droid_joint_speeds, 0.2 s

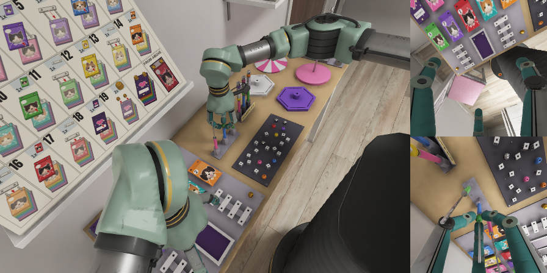R joints 85 16 -90 68 -128 105 79, 599 -88 116, 0 0 -100, -50 87 0, 12, tips 0 -14 148, 13 7 147, -12 7 147. L joints 109 56 -96 118 -114 114 -65, 420 270 257, 0 0 -100, 0 -100 0, 142, tips 0 82 147, 71 -41 147, -71 -41 147. Torso joints 343. Camera 282 303 699, 45 -42 -79, -79 -59 -14

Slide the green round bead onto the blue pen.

[0.00, 0.00, 0.00, 0.00, 0.00, 0.00, 0.00, 0.87, 0.000, -0.017, -0.002, 0.015, 0.007, 0.000, -0.020, 0.007, -0.001, 0.00, 0.00, 0.00, 0.00, 0.00, 0.00, 0.00, 0.00, 0.000, 0.000, 0.000, 0.000, 0.000, 0.000, 0.000, 0.000, 0.000, 0.000]
